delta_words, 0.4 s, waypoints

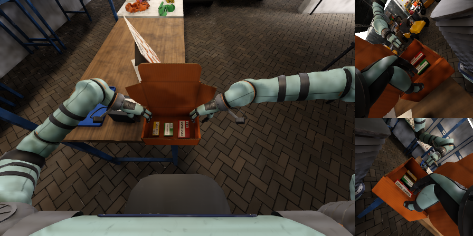R 92 442 254, -14 99 0, -99 -14 1, 29, tips 13 18 104, 18 60 105, 4 60 105. L -147 442 257, 14 99 0, -99 14 1, 29, tips 13 -18 104, 18 -59 105, 4 -60 105. Base. Head 0 50. Camera 1336, 0 86 52, 100 0 0

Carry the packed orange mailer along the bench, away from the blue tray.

R right 1 down 61 away 1 tipaway 0 open 1t499500500i500501500m500500500 L right 2 down 60 tipaway 0 open 1t500500500i500500500m500500500 B500500500
